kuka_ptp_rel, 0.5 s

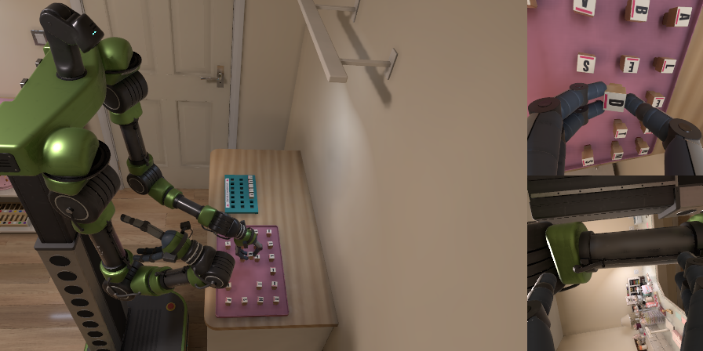R joints 17 0 129 0 108 0, 176 -251 581, -95 29 -11, 10 -3 -99, 126, tips 0 -75 146, 12 74 147, -12 74 147. L joints -30 -1 87 143 42 48, 526 30 92, 24 -1 -97, 97 0 24, 17, tips 0 17 145, 12 -17 146, -12 -17 146. Torso joints 785. Base. Camera 389 -869 1410, 12 71 -69, 99 -7 10

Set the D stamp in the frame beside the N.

L: PTP_REL {A1 14.41, A2 -4.86, A3 -2.27, A4 -36.49, A5 -24.45, A6 30.63}
L: GRIP(2.1)
